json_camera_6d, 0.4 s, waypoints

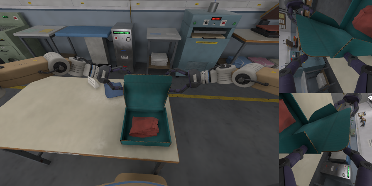R 167 -60 570, -84 8 54, -28 -91 -31, 84, tips 0 -51 146, 0 50 147. L -80 -71 580, 83 18 52, -40 86 33, 84, tips 0 51 146, 0 -49 147. Base. Camera 675, 0 -70 -71
{"right": {"position": [0.167, -0.060, 0.570], "rotation": [-0.471, 0.409, -0.781, -0.283, -0.909, -0.306], "gripper": 0.084, "thumb": [0.000, -0.051, 0.146], "index": [0.000, 0.050, 0.147]}, "left": {"position": [-0.080, -0.071, 0.580], "rotation": [0.388, 0.483, -0.785, -0.397, 0.856, 0.331], "gripper": 0.084, "thumb": [0.000, 0.051, 0.146], "index": [0.000, -0.049, 0.147]}, "base": [0.000, 0.000, 0.000]}

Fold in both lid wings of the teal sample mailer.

{"right": {"position": [0.163, -0.052, 0.561], "rotation": [-0.444, 0.538, -0.716, -0.280, -0.843, -0.459], "gripper": 0.063, "thumb": [0.000, -0.045, 0.146], "index": [0.000, 0.044, 0.147]}, "left": {"position": [-0.077, -0.062, 0.569], "rotation": [0.349, 0.608, -0.713, -0.379, 0.787, 0.486], "gripper": 0.063, "thumb": [0.000, 0.047, 0.146], "index": [0.000, -0.044, 0.147]}, "base": [0.000, 0.000, 0.000]}
